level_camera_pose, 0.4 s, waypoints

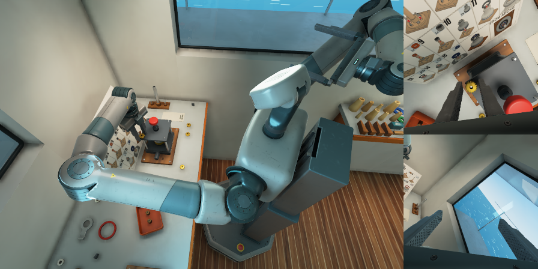R 344 377 607, -71 8 70, 48 -67 57, 128. L -296 789 540, 0 100 0, 51 0 86, 36. Base. Camera 1783, 0 82 57, 100 0 0
R586594402429508570548433557128 L426697385500600500551500586036 B500500500

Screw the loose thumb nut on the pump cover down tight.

L420697389500600500551500586030
